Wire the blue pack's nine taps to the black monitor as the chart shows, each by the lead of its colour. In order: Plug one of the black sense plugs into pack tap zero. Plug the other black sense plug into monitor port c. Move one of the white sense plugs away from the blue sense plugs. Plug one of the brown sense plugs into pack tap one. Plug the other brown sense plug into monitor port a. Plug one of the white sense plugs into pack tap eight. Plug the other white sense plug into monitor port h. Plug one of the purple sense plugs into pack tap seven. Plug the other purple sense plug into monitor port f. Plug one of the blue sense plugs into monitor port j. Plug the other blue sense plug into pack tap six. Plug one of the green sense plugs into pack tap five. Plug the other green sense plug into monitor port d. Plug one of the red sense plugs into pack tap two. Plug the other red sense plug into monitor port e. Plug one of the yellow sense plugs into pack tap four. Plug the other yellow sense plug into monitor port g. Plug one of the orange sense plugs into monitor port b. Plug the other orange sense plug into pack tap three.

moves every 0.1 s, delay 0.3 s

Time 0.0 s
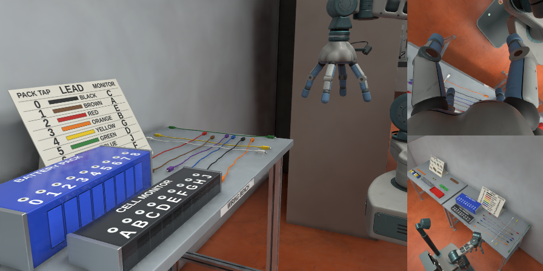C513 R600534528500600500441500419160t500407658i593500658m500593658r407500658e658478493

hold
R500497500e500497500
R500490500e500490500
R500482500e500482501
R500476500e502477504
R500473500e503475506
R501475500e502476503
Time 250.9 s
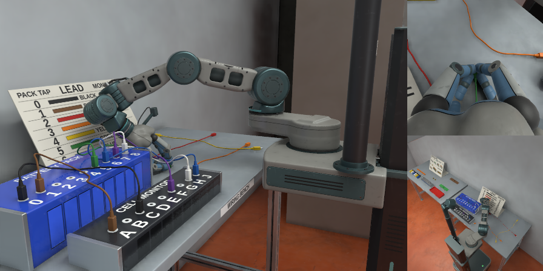C513 R469585521564569533490551414004t500494657i511500658m500517656r483500655e484513522

R501490500
R501487500
R500485500
R499485500
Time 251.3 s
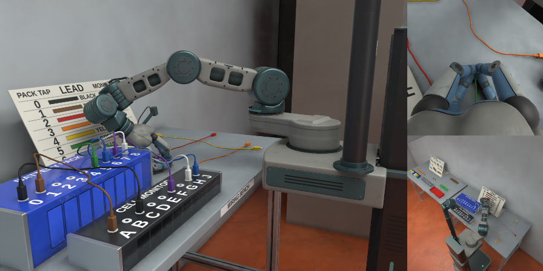C513 R469584522564569533490550414004t500494657i510500658m500517655r483500655e484512522

R500490500
hold
hold
hold
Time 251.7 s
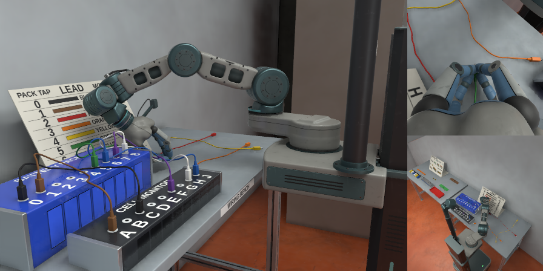C513 R469578522564569533489550414004t500494657i510500658m500517655r483500655e485507522

R499495499
R499488498499501501500
R499477496498502504500
R498466494497503506500
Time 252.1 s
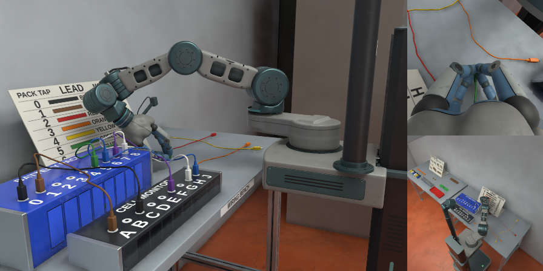C513 R469577522564569533490550414004t500494657i510500658m500517655r483500655e485506522

R496456492495505509500
R494450490494507512500
R493448490494507515500
R491448488495507516500
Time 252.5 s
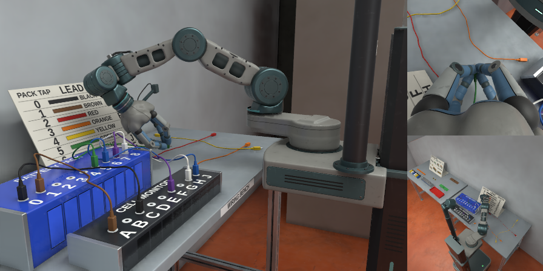C513 R468566519560575528483546413004t500494657i510500658m500517655r483500655e488497521

R491448486495507516500
R492449483496507516500
R493450480496507515500
R493452477496506515500
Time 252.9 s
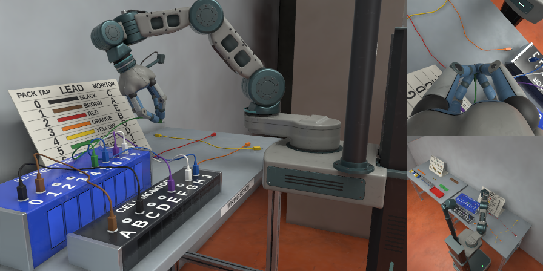C513 R464544514544588516465533412004t500494657i510500658m500517655r483500655e500477521

R494454473496506515500e527487483
R496454472495507515500e523492486
R497455471494507515500e519494487
R497457468493507514500
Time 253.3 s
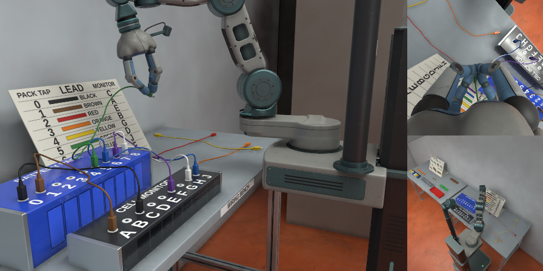C513 R460523505523597506450517415003t500494657i510500658m500517655r483500655e514466513

R499462464493508514500
R500467460492508514500
R501474456492507513500
R502481452493507512500
